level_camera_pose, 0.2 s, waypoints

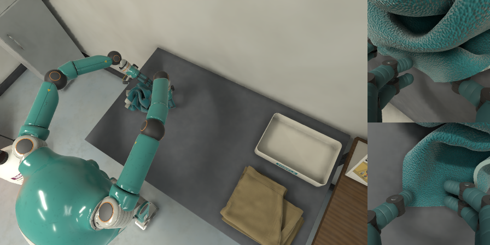R -198 1151 615, 0 100 0, -42 0 91, 39, tips 0 -29 145, 12 27 147, -12 27 147. L -327 1138 733, 55 81 -19, -64 56 53, 39, tips 0 28 146, 12 -28 147, -12 -28 146. Base. Camera 1170, -9 92 39, 99 10 0
R451788404500600500458500591039t500500500i500500500m500500500 L418785433555581481436556553039t500500500i500500500m500500500 B500500500

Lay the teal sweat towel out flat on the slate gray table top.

R451788404500600500457500590040t500502500i500498500m500499500 L419785433555581481436556553040i500502500m500502500
